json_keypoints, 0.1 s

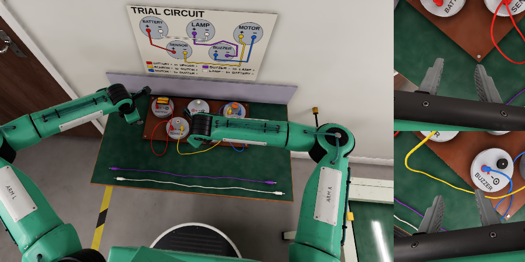R 555 11 148, 24 1 -97, 79 -58 19, 46. L 627 282 147, 20 -5 -98, -86 -49 -15, 46. Camera 167 -13 1047, 42 5 -91, 10 -100 -1
{"right": {"points": [526.3, 9.2, 264.7, 529.2, 29.9, 142.0, 581.4, -8.2, 154.5]}, "left": {"points": [603.3, 287.8, 264.3, 598.5, 265.9, 141.8, 655.6, 298.3, 151.8]}}

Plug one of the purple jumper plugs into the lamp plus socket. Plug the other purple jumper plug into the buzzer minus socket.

{"right": {"points": [514.1, -21.5, 263.5, 507.0, -18.2, 139.3, 562.6, -50.7, 152.7]}, "left": {"points": [576.9, 281.8, 262.3, 563.7, 278.0, 138.5, 623.3, 305.5, 149.2]}}
